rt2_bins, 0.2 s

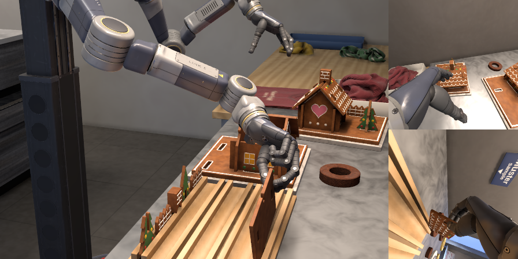R 661 -432 127, 1 -84 -55, 100 1 0, 2, tips 16 39 124, 21 56 123, 4 55 122, -10 40 66, -22 39 60. L 512 282 251, 8 -49 -87, -99 -17 0, 96, tips 15 12 123, 21 -106 124, 4 -106 125, -13 -107 122, -28 -104 102. Base. Camera 815 -1348 559, -31 89 -33, 95 32 0

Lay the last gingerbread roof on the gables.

0 128 128 137 128 128 128 255 128 128 128 128 128 128 128 128 128 128 128 128 128 128 128 128 128 128 128 128 128 0 128 128 128 128 128 128 128 128 128 128 128 128 128 128 128 128 128 128
